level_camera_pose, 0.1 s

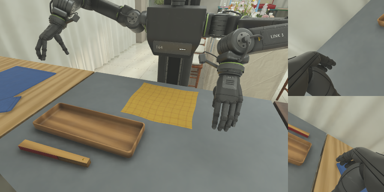R -362 216 631, 5 99 -10, -61 -5 -79, 81, tips 13 -10 103, 18 89 104, 3 90 105, -11 90 102, -24 88 86. L 208 297 353, 0 100 0, 31 0 95, 81, tips 13 10 103, 18 -89 104, 3 -90 105, -11 -90 102, -24 -88 86. Base. Camera 403, 0 55 83, 100 0 0
R410554408505599490439495421081t500500500i500500500m500500500r500500500l500500500 L552574338500600500531500595081t500500500i500500500m500500500r500500500l500500500 B500500500

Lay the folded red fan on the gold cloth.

R411561409512599489439499421081
